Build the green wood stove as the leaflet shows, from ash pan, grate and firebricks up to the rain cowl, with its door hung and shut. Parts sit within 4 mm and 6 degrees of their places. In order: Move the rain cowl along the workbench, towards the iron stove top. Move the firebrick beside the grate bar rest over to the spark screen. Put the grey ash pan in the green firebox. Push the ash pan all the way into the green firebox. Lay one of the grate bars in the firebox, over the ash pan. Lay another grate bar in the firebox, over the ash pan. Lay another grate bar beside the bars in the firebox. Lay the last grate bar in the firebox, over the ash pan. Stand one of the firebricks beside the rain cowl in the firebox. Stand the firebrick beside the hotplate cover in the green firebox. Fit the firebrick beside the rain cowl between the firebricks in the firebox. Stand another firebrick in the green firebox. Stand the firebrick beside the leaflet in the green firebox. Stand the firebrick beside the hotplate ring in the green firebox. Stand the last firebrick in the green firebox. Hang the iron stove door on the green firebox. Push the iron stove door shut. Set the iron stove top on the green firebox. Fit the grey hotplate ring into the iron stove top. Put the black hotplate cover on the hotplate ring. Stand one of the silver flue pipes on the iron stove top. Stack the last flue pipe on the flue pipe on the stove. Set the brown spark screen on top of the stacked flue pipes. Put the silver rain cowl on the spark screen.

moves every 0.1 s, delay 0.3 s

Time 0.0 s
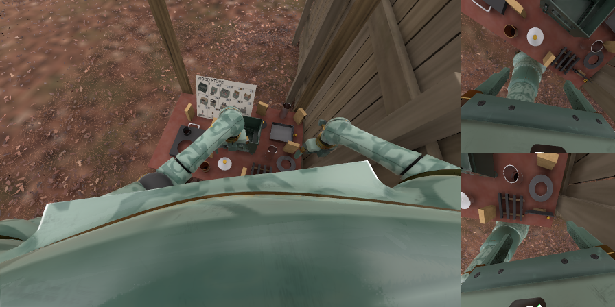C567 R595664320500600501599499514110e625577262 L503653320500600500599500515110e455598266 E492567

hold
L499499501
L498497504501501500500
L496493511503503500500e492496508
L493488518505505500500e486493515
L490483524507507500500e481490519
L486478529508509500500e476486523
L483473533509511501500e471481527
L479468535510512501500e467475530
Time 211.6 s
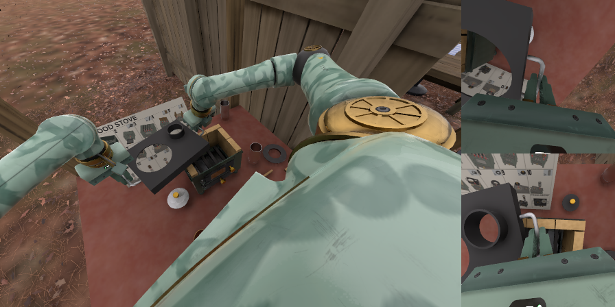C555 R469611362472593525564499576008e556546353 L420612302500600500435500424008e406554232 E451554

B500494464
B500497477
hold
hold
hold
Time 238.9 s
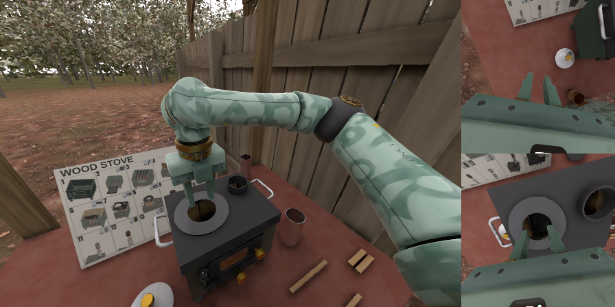C529 R486567316499600501587500550037e557520325 L429563258499594534600500502022e378528193 E471529

R510508536504483506500e516531507
R510509536504483507503
R510510536504483507500
R510510535505483507500
R510510534505483506500
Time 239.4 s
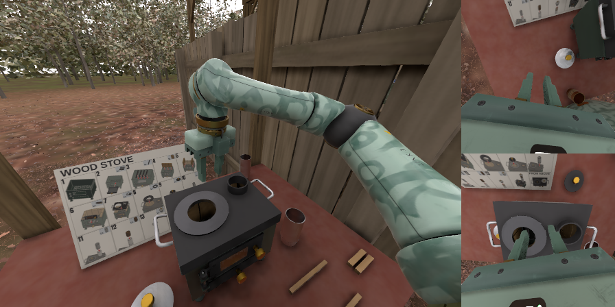C529 R490559330489599505572504569040e566527327 L429563258499594534600500502022e378528193 E471529

R509510535505483506503
R509511535504483507500
R510512534504484507500
R510514534504484507500
R509519534505483507504
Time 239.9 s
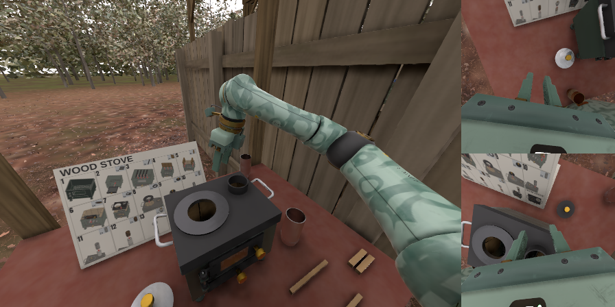C529 R495565351474596506543506590046e573541328 L430562258499594534600500502022e378528193 E471529

R508529532505484506500
R508539528504486505500
R506546520503490504500
R503550513502493503500
R501553506
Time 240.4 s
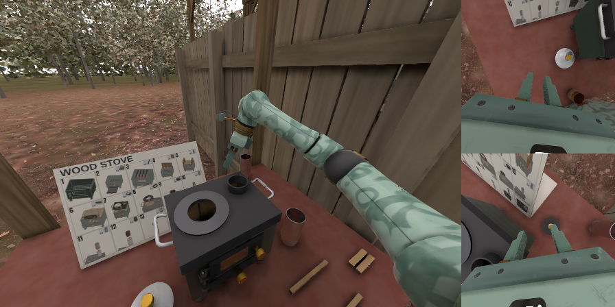C529 R500575370461592503513503599050e574553327 L430562258499594534600500502022e378528193 E471529

R500552501501499501500
R499542499
R499529499
R499514499
R500504499
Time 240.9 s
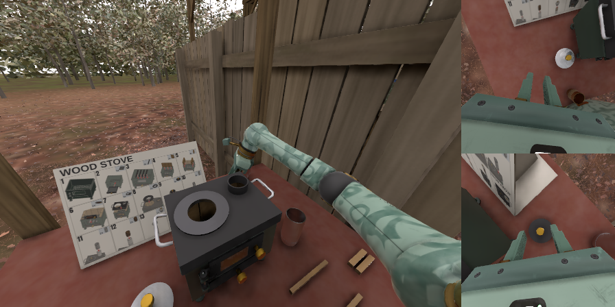C529 R502601376457590500501500600050e574567324 L430562258499594534600500502022e378528193 E471529

hold
hold
hold
Re504492502
R500499499e508483504
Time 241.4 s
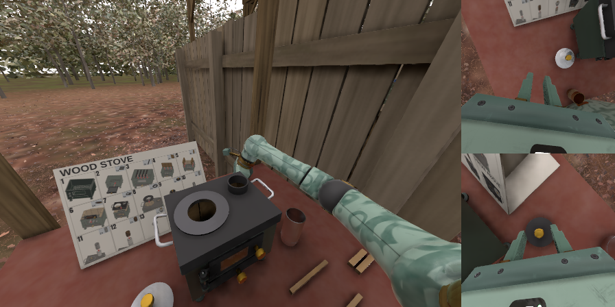C529 R502610376457590501501500600050e574571322 L430562258499594534600500502022e378528193 E471529

Re509478505
Re508478505
Re506478504
R500500499e504478504
Re503478503
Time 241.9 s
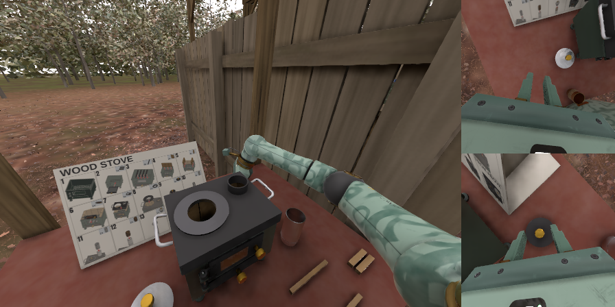C529 R502609376457590501501500600050e576565324 L430562258499594534600500502022e378528193 E471529

R501500499e502478503
Re500478503
Re499479503
Re498479502
R501499499499500500500e496479502
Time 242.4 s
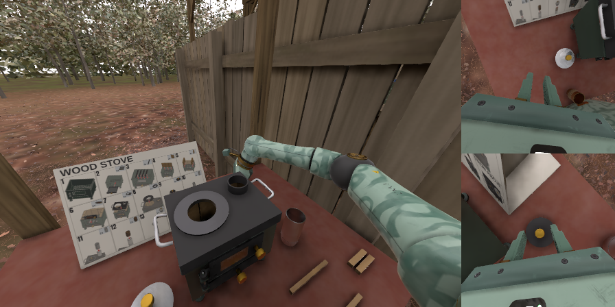C529 R502610376457590501501499600050e578554326 L430562258499594534600500502022e378528193 E471529

Re495480501
Re495484501
hold
R500500500
hold
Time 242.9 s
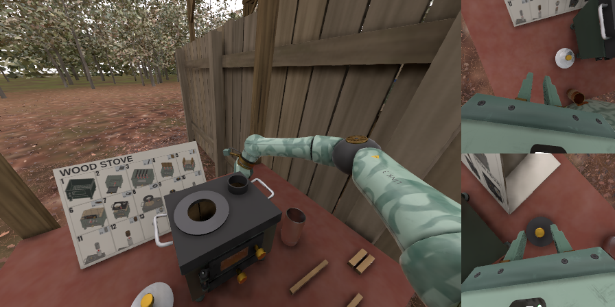C529 R502609376457590501501500600050e577543327 L430562258499594534600500502022e378528193 E471529

hold
R501506499
R501513499501501500500
R501518499
R501519500
R501517500
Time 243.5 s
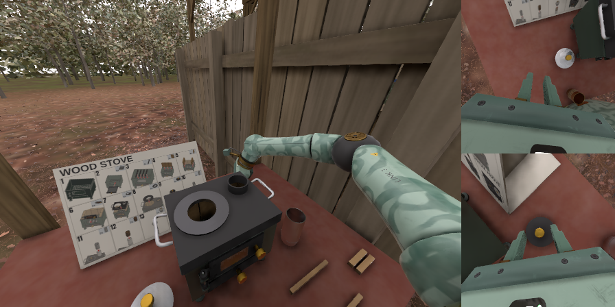C529 R502610376457590501501500600050e576541327 L430562258499594534600500502022e378528193 E471529

R501513499
R500507499
hold
hold
R501499500500500500460
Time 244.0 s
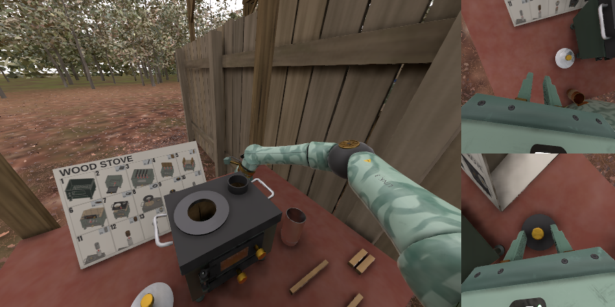C529 R503619376457590501502499600050e575546327 L430562258499594534600500502022e378527193 E471529

R501499500500500500460
R500499499500500500460
hold
hold
R501500500500500500476
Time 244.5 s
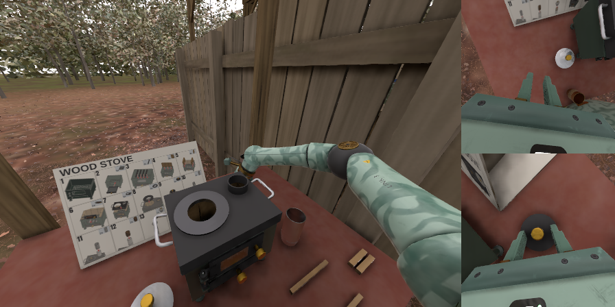C529 R503620376457590502502499600050e575546327 L430562258499594534600500502022e378528193 E471529

hold
hold
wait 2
R500488500
R500475500e503484499
R499459500
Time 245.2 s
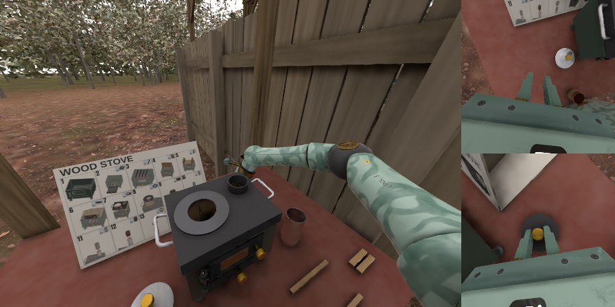C529 R503620376457590501502500600023e575546327 L430562258499594534600500502022e378528193 E471529

R500450499
R500444500
R500442500e503473497
R500441500e502474496
R499439500e499475496
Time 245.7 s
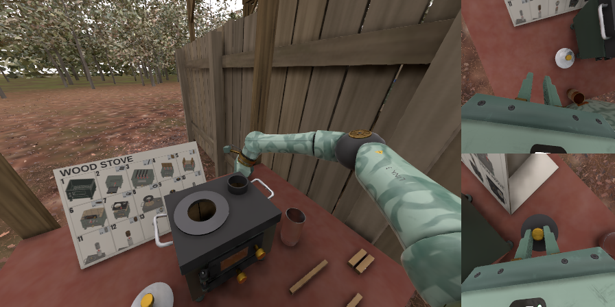C529 R503603376457590502502499600023e577539327 L430563258499594534600500502022e378528193 E471529

R499440500e496475496
R499440499e494475496
R497442492e496475493
R495445483501500500500e498474493
R491455469e505477491
